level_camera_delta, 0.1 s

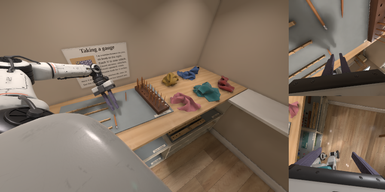R 344 214 -122, 7 99 13, 51 8 -86, 128. L -189 465 417, 43 79 -43, 90 -37 20, 22. Base. Head 42 41. Camera 545, 0 66 75, 100 0 0

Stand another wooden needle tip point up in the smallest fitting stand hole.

R500500500 L494506494489494513500 B500500500 E499500
